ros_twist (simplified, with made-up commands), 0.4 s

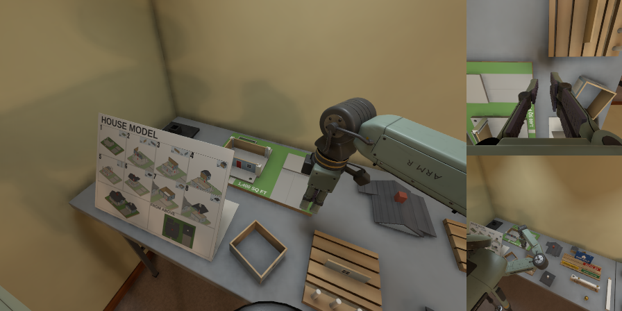R 601 -17 877, 1 0 -100, -100 1 -1, 22. Base. Camera 232 35 1317, 67 31 -67, 42 -91 0

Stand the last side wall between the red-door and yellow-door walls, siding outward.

twist: {linear: {x: -0.155, y: -0.185, z: -0.016}, angular: {x: 0.00, y: 0.00, z: 0.00}}
gripper: {position: 0.022}
cmd_vel: {linear: {x: 0.000, y: 0.000}, angular: {z: 0.000}}
